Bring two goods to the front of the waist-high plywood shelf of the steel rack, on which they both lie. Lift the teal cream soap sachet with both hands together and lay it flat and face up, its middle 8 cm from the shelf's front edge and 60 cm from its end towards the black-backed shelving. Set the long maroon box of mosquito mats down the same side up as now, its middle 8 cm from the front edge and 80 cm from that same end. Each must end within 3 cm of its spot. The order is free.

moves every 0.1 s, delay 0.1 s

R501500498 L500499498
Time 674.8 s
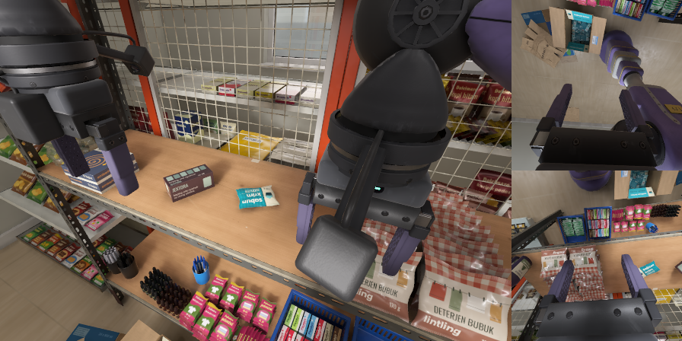C533 R522548284500600500409500542068e567509252 L459537299500600500591500458068e420505262

L500499499
L499499503502498498500
R500499498 L495498510505496495500
L491498517507493492500
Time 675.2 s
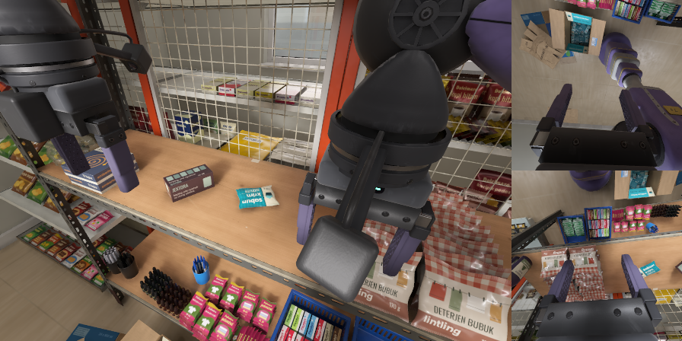C533 R522548284500600500409500542068e567509252 L459537300502600502592499460068e419506262

L487498525509490490500
L482499532511487488500e488525508
L478501537512485486500e487533511
L474506542512482485500e489537513
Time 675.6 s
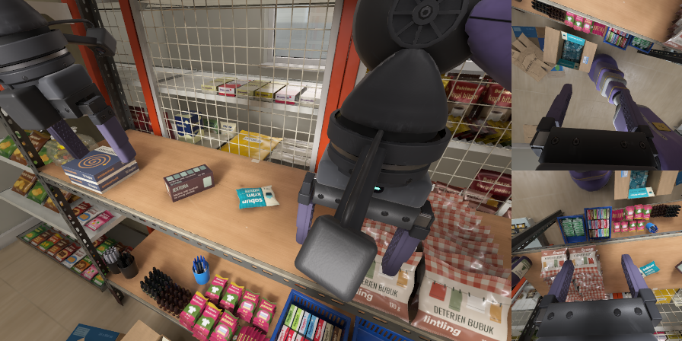C533 R521548284500600500409500542068e567509252 L452537313518597517596487474068e414514264

L471513546511480484500e493540516
L472521549509479484500e498543519
L476531550506478486500e505544523
L483540550503479488500e512545528
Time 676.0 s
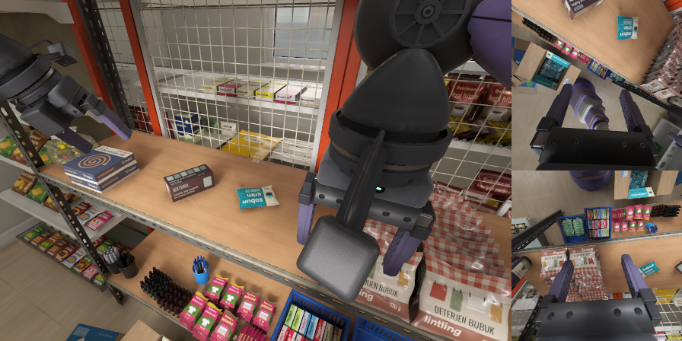C533 R522548284500600500409500542068e567509252 L440544335533587537594465500068e411532270

L494547550501481490500e521542531
L509551548499483494500e531539535
L524551544497486498500e539532535
L538547540496490502500e546523534
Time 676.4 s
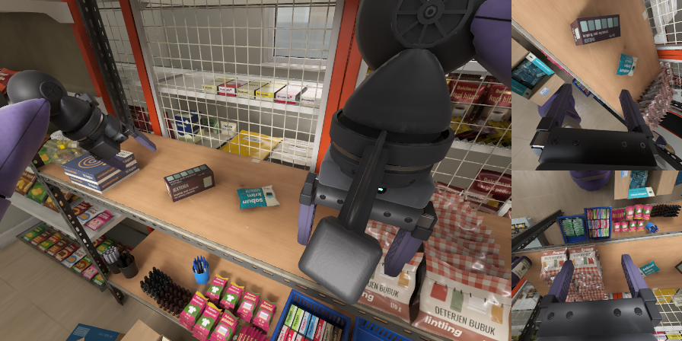C533 R522548284500600500409500542068e567509251 L439565357533583545585453524068e420550283

L549540535497494506500e553515533
L556530528498497509500e556507529
L560519522500500512500e557498524
L561508517503502515500e557492518
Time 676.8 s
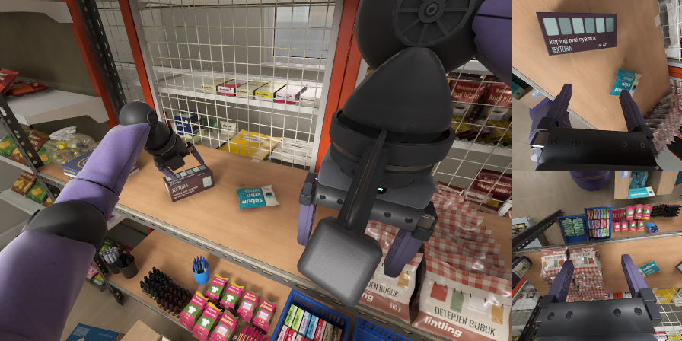C534 R522547284500600500409500542068e567509251 L461582372522588542587463533068e441557296

L559498512505504517500e555486512
L554489507507505517500e552483508
L548482504509505516500e547483503
L541480501509505514500e541483499
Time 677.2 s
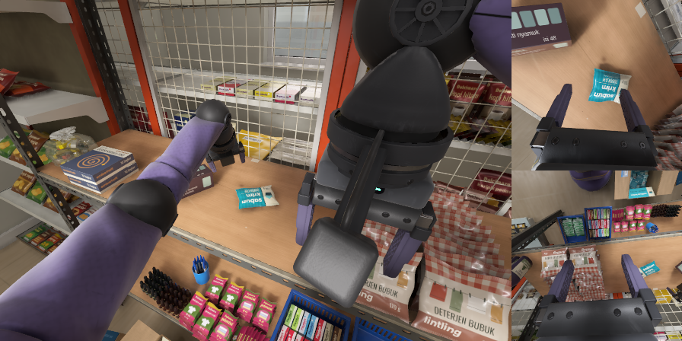C534 R521547284500600500409500542068e566509251 L485581378503588548595483525068e463552302

L534479499509504512500
L526481497508503510500
L518485496506503508500
L510490496504502505500
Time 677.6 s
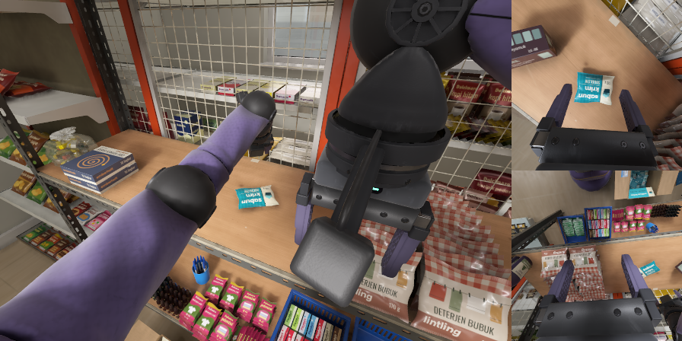C534 R521547284500600500409500542068e566509251 L499572379491581558598498519068e477546302

L504495495
hold
hold
hold
hold
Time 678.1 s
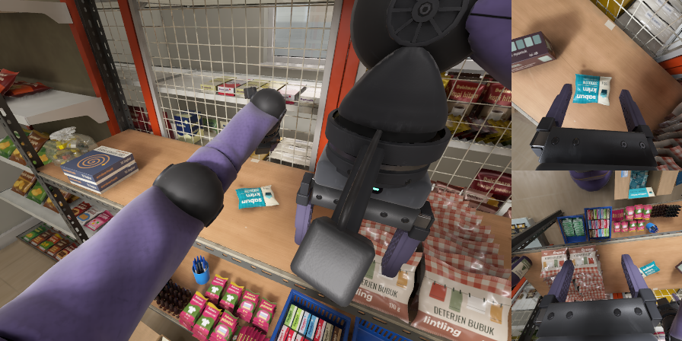C534 R521547284500600500409500542068e566509251 L501571379489579560598500518068e480545301

R501501504503508501472 L499499495500500500476
R502503511505517501500
R503505517507525502500
R504506521509531503500
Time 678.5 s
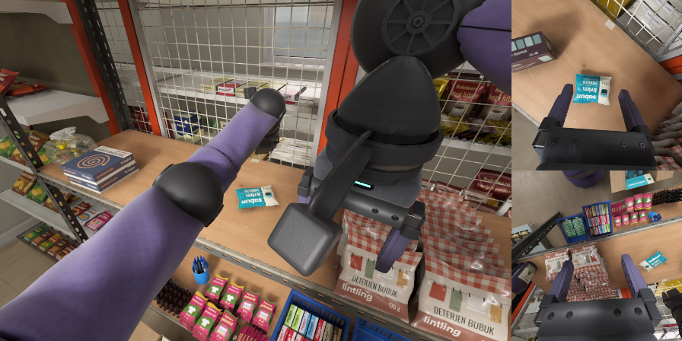C534 R521549287499600505418497557068e566509251 L501571379489579560598500518058e480545301

R505507524511534504500
R504507525511535504500
R504507524511535505500
R505506524511535507500e496499502 L499499494
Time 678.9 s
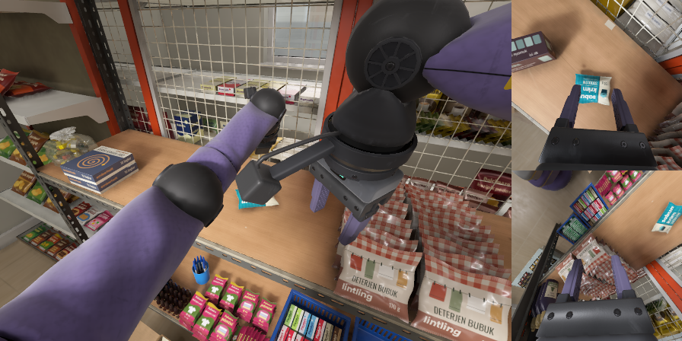C534 R523552299500598520458482589040e565509252 L501571379489579560598500518044e479545301

R505506524511535508500
R505506524512535509500
R505506525512534511500
R505506525512533512500
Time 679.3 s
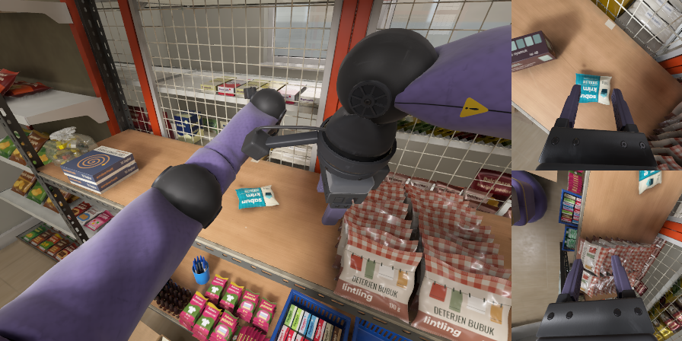C534 R525555310503594535511465593040e563509253 L501571379489579560598500518044e479546301

R504506524513533513500
R504506523513532515500 L499499494
R505506524512531517500
R505506524513530518500
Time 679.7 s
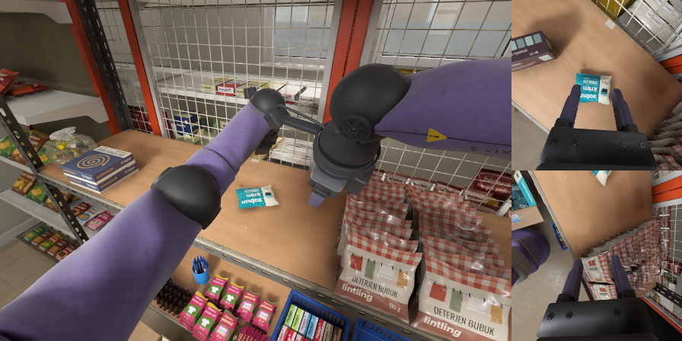C534 R527558322504587549560459568040e561511255 L501571378489579560598500518044e479546301

R504506524513530519500
R504506523513529520500
R504506523513528521500
R505506524513528521500e492512509
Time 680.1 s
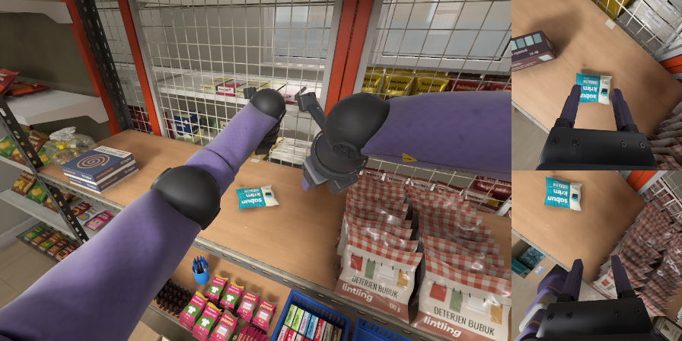C534 R529561333505578563593473526040e560514258 L501571378489579560598500518044e479546301

R505505523513526521500
R504504521512524521500
R504504515510519517500 L499499494
R503503510507514512500
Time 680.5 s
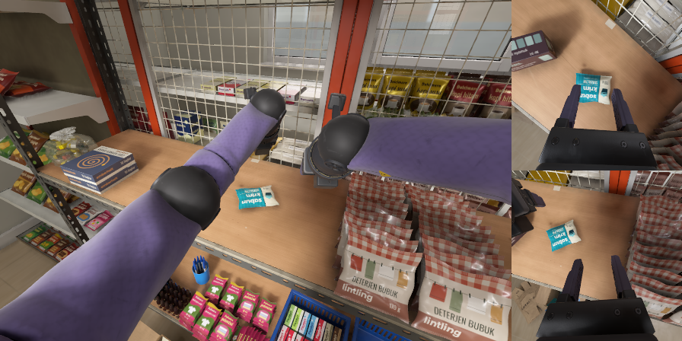C534 R531564344508567574599505484040e556520262 L501571378489579560598500518044e478547301

R502501504504507506500
R500500499502502502500 L500499496501500499500
hold
L499499495500500500500
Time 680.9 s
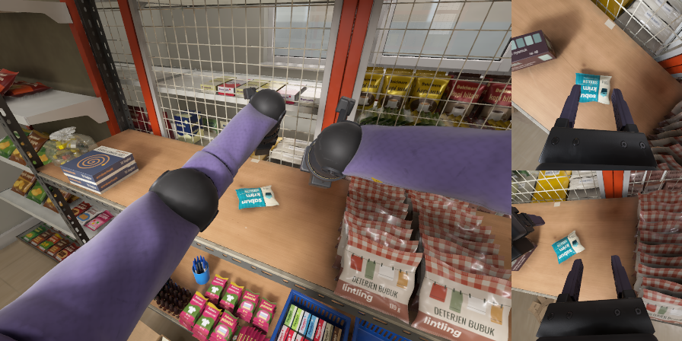C534 R531564346510565575597511478040e556522263 L501571378490579561598499518044e478547301

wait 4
R501499497
R501499496
R501499495
hold
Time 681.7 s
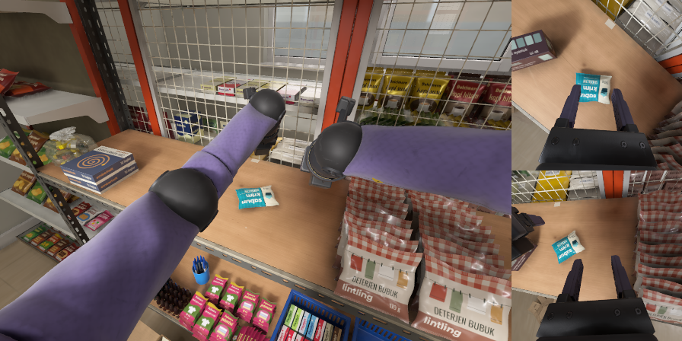C534 R531564346510565575597511478040e556522263 L500571378489579561598500518044e478548301

hold
hold
R500502497 L500502496
R500508497e502519504 L500509496e506508499
R501515498e505532505 L499516496e506519500
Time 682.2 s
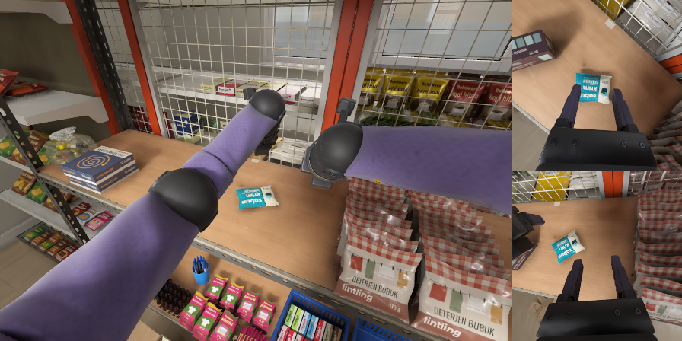C534 R531565345510565575597511478040e556522263 L501571378489579561598500518044e478548301

R502522498e505537505 L500522496e506524501
R501526498500500500500e505538505 L500525496e505526500
R500522498e503533505 L499522496e504522501
R500518497e501528504 L499518496e503518501
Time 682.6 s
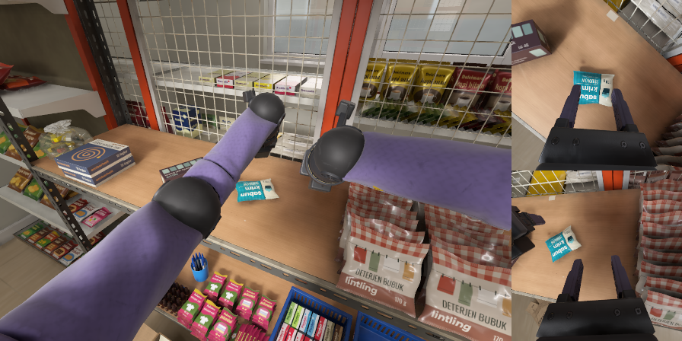C534 R531566345510565575597511478040e559527263 L500573377489579560598500518044e478551300

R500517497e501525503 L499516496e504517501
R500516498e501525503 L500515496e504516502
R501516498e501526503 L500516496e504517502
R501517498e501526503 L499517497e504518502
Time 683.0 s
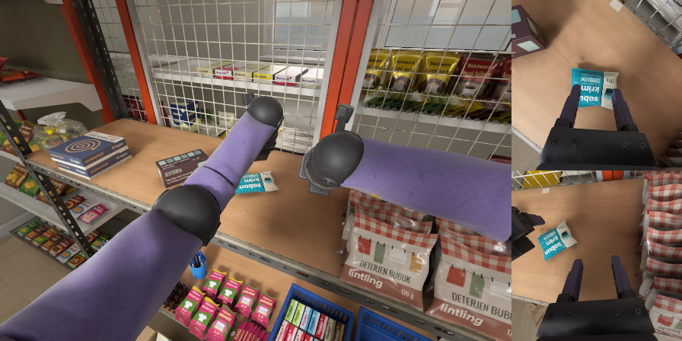C534 R530567344510565575597511478040e560530263 L500573376490579561598500518044e478553300

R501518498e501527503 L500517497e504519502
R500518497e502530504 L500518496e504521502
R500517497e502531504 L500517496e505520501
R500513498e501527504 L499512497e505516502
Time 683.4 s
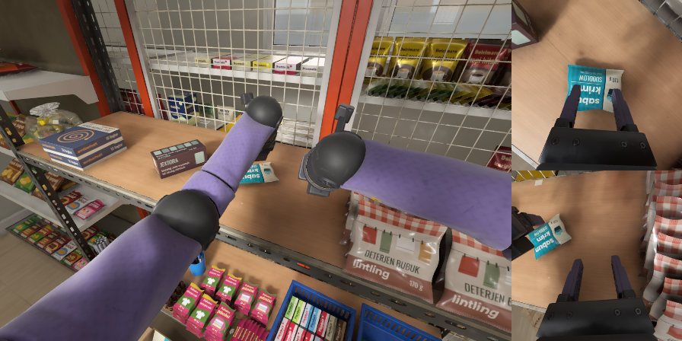C534 R529566342510565575597511478040e561533263 L499573374489579561598500518044e478555299

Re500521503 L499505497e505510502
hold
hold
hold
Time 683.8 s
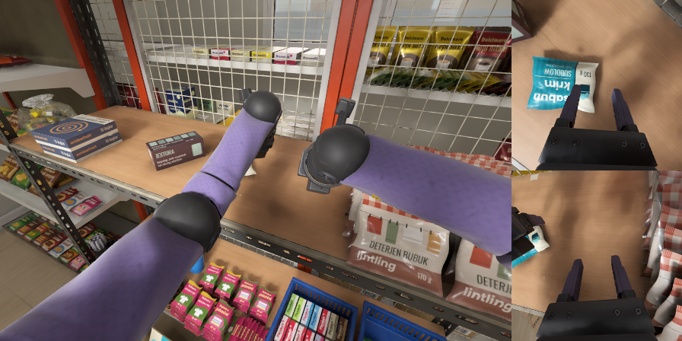C534 R529563341510565575597511478040e561535262 L498570373490579561598500518044e478555298

hold
R496500496499498500500 L492500496497500500500
R491500493497495500500 L483499496494501499500
R486499491495492500500 L473499495491502499500
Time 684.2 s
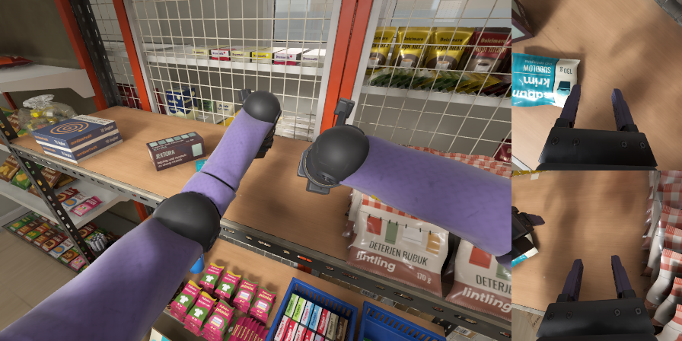C534 R528564341509566575597511479040e561535262 L497570373490580559598500518044e477555299

R483499490494490500500 L467499495489502499500
R483499490494490501500 L466499495488502498500
R484499490495490501500 L469499494489502498500
R488499492496492501500 L476499494491502499500
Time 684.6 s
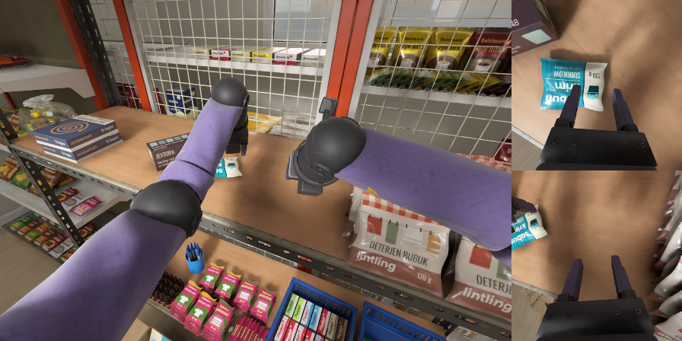C534 R520564337497572569599510493040e560534263 L482570372494589544599500514044e470549301

R491499493497494501500 L483499495494501500500
L491499495497500500500
R499500497 L497499495
hold
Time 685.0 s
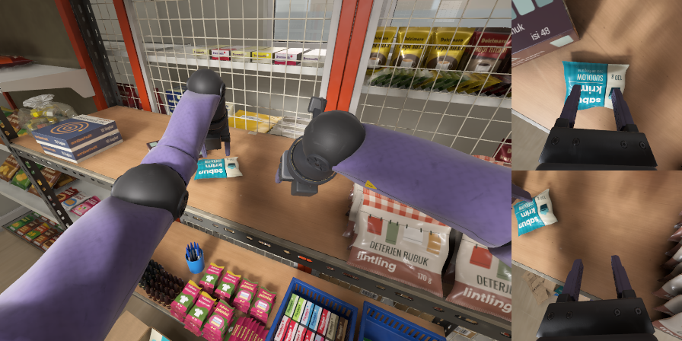C534 R517563335492575566599510500040e560534263 L476570372495593537599500513044e468546302

hold
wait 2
L501508493501498500500
L502517491501496500500
L504517490500498500500
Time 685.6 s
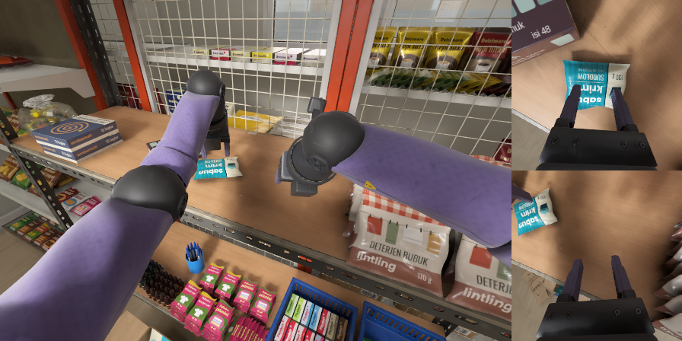C534 R517563335492575566599510500040e559534263 L476572371495593537599500514044e467548301

L507512490500503500500
L512507486500510500500
L517502480500515500500
L520500478500517500500
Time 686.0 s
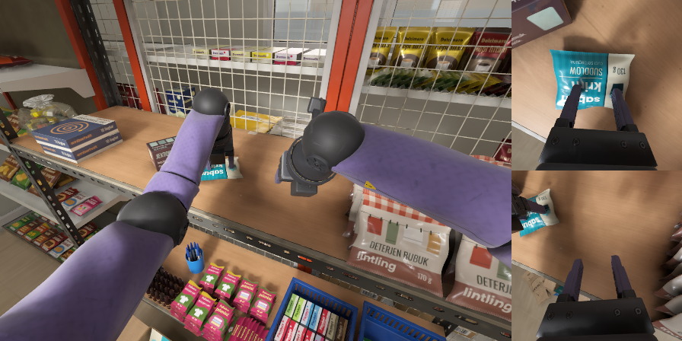C534 R517564335492575566599510500040e559534263 L479577367497592538600500509044e467557300

L520500479499518500500
L520500479499518500500
L520500479499518500500
L520499479499517500500
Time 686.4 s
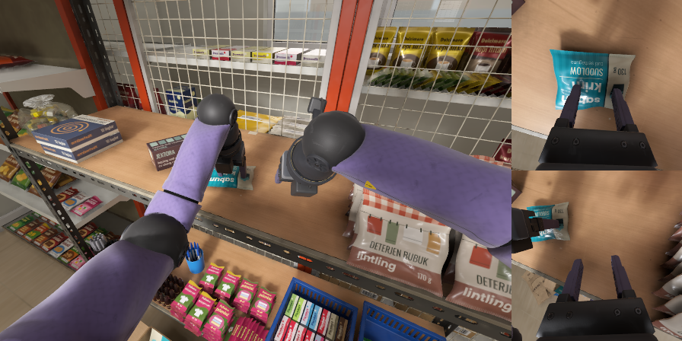C534 R517564335492575566599510500040e559534263 L488578359506592538599500483044e466564297

R499500499 L520498481500516500500
R493504504 L515491486500512500500e501497501
R487508511 L506484492498508499493e497487506
R480511517 L491484501494504497497e490478509
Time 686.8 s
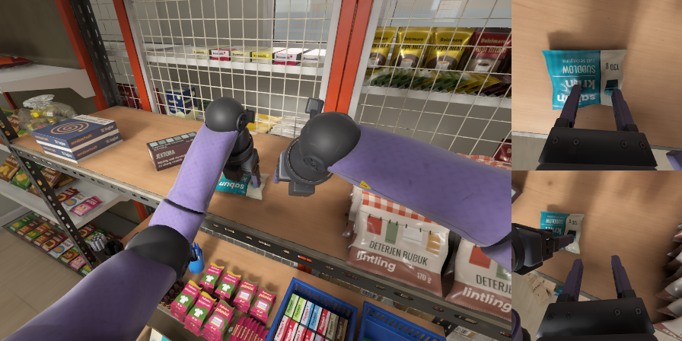C534 R515564337492575566599511500040e557535264 L495576352514592535592501461044e467567296

R476512520500500500500 L479489508491501495500e484473510
R479511516 L477494509490500494500e486475508
R485508511500500500500 L481498507492500495500e493481505
R494503504 L490499503496500497500e498488503
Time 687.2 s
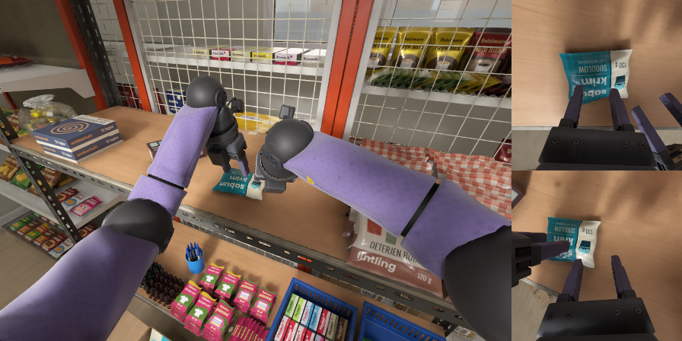C534 R506570345492576565599510500040e543538267 L489572355521595523590490458037e461557300

hold
R501499497
L501499497
hold
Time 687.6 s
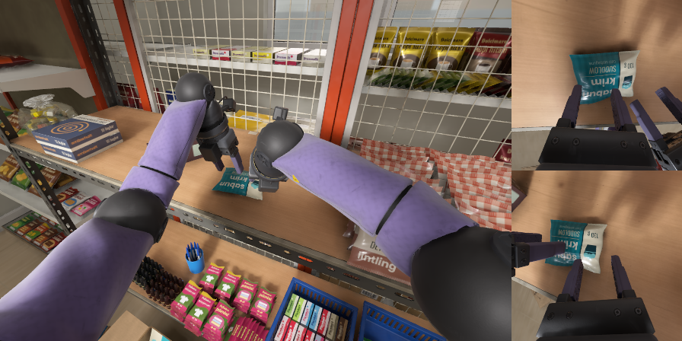C534 R505571347492575565599510500040e538538268 L486572356524595520590486458041e460555300

hold
hold
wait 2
R502499496 L501499496
L501498495
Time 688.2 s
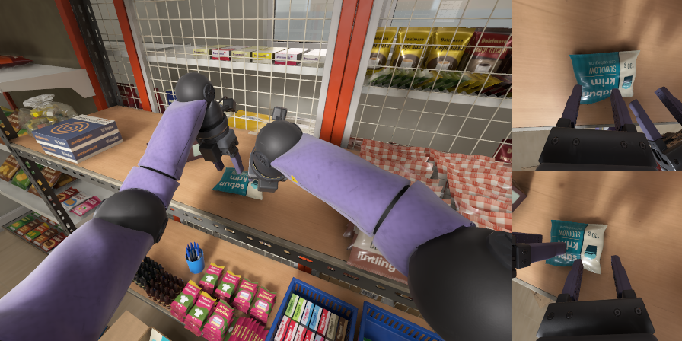C534 R504571347492575565599510500040e538538268 L486572356524595520590486458041e460555300

hold
R501499496
hold
hold
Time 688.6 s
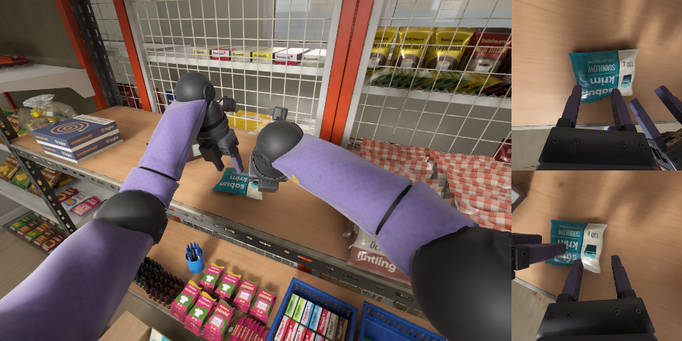C534 R505571347492575565599510500040e539538268 L486571356524595520590486458041e460555300

R500499500504501500500 L498499499500497500500
R499499503509503500500 L496499501500494500500
R498499506513504500500 L495499502500492501500
R498498508515504500500 L494499503500491501500
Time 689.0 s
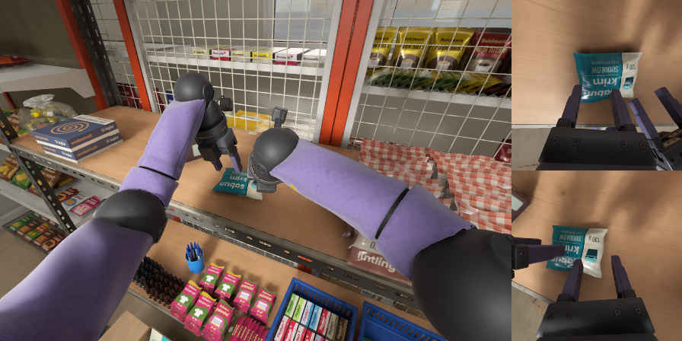C534 R504571349494569572599510498040e539539268 L485571357523595521592486464041e460555300

R498498507513504500500 L495500502500492500500
R498498504510503500500 L496500501500494500500
L498499499500496500500
hold
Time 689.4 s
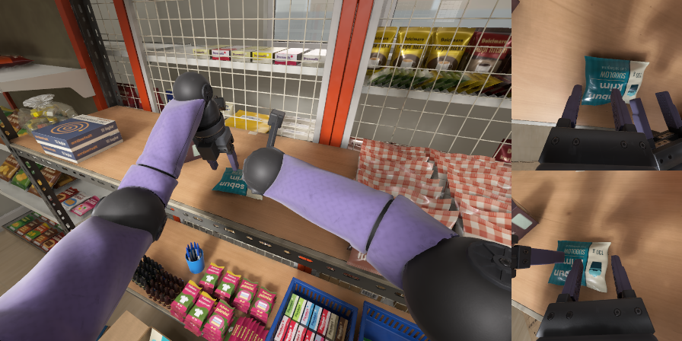C534 R503571353498556583599511495040e538541268 L483572358520595523596486474041e460554300

hold
R501508498501499500500 L501507498
R501516499501498500500 L501515498501499500500
R501516498 L500517498
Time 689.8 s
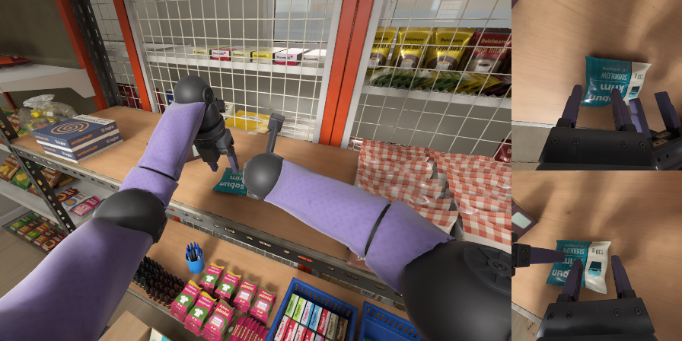C534 R503573353497555583599511496040e538542268 L483574359520595523596486475041e460555300

R501513497500500500484 L500514498500499500483
R500507497 L502507497
R498502497500500500469 L503501496500500500468
R498500497 L503499496
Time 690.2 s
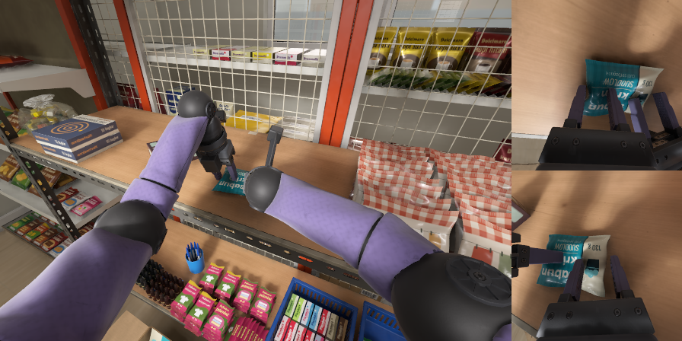C534 R502578353497555583599511497030e537545268 L484579359519595524596486476023e459559299

R498500497 L503500497
R499501498499500500497
hold
R502500497500500499504
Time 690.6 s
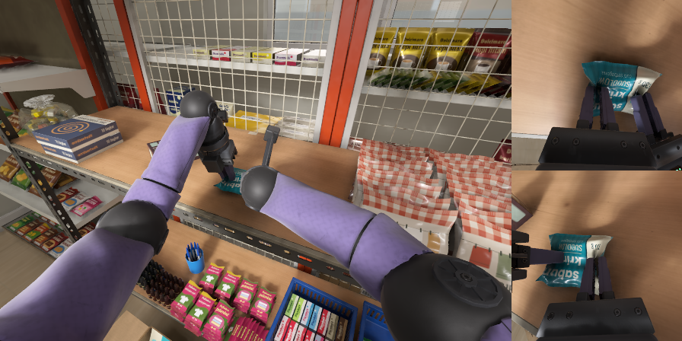C534 R501578354496555583599511497005e535546268 L485579358520595524596486476009e460559299

hold
hold
hold
hold
R503492496499500500497 L500492498500500500497
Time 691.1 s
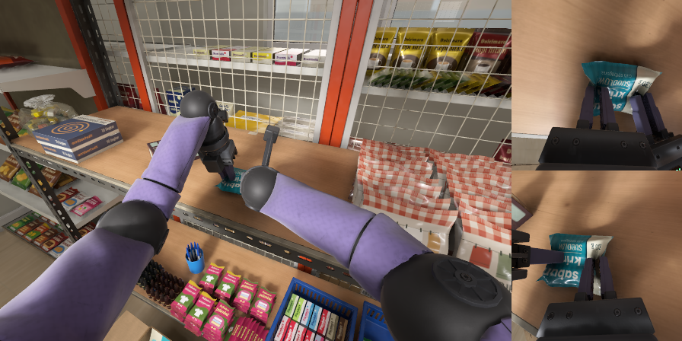C534 R501578354497555584599510497009e535546268 L485579359520595524596486476009e460559299

R504483495 L501483497
R506477494499501500500 L503477495
R508474491 L504474493
R508476490 L505476492
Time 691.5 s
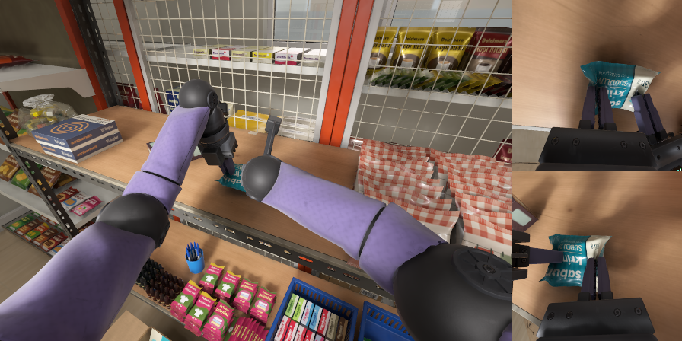C534 R502572353497556583599511497002e538542268 L486573358520595523596486476005e461556300

R507481492 L505481493501499500497
R505490494 L503489495
R502496496
L499499497500500500509
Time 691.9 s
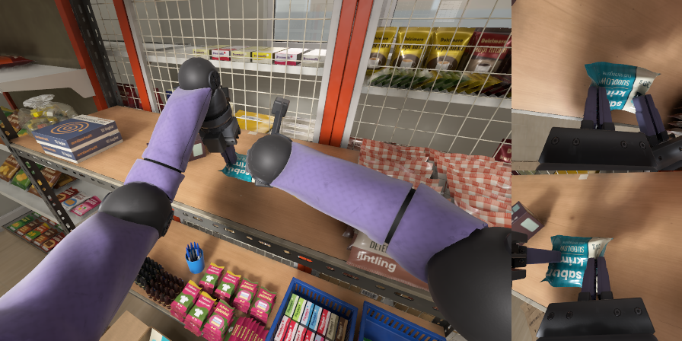C534 R504565351497556583599511497002e542538268 L487566356520595524596486476002e462553301

hold
hold
R502499497
hold
L500499498
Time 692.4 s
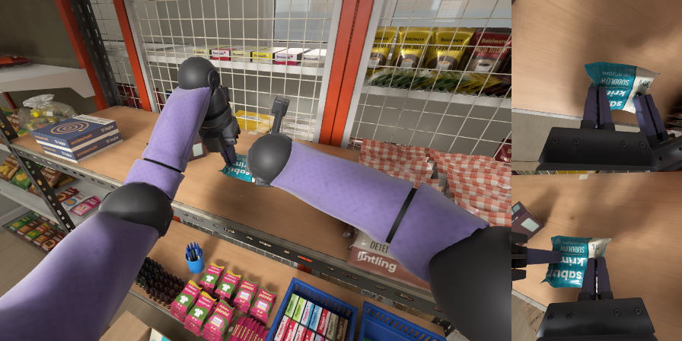C534 R504565351497556583599510497002e542538267 L487566356520595524596486476002e462553301

hold
hold
hold
hold
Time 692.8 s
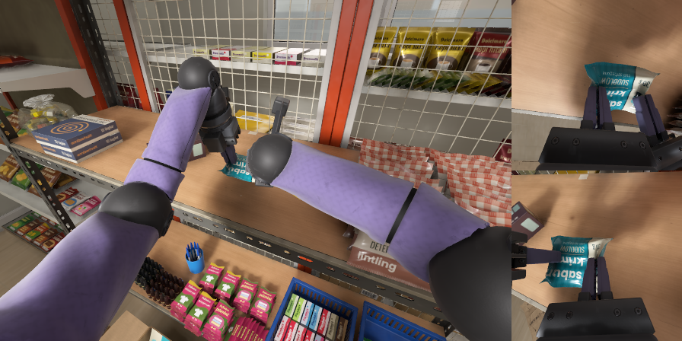C534 R504565351497556583599510497002e542538267 L487566356520595524596486476002e462553301

hold
hold
R510502488500503500500 L509502490500503500500
R519505478500507500500 L519505482500507500500e500507499
R527507471500510500500 L527507477500510501500e497507498
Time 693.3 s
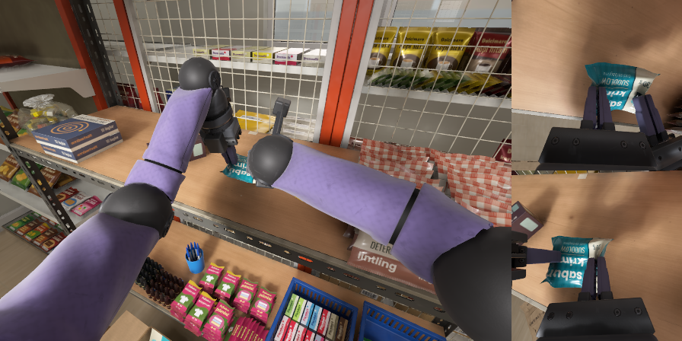C534 R506565349498556583599511495002e545538267 L489566354521595523596486475002e463554300

R529510468500511500500 L529510474500511500500e496507498
R524516472500509500500 L524516477500509499500e495508498
R517521480500507499500 L517520484499507500500e494507497
R509521489499504499500 L508520491e493504498
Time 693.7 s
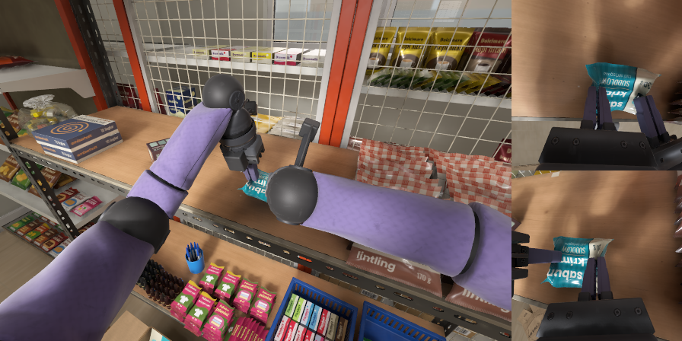C534 R516570338509556583598511481002e557539265 L500571345523595521591486461002e460558299

R503517496499502500528 L502517496500501500528e494504498
R501510498 L500509498
hold
L500501498
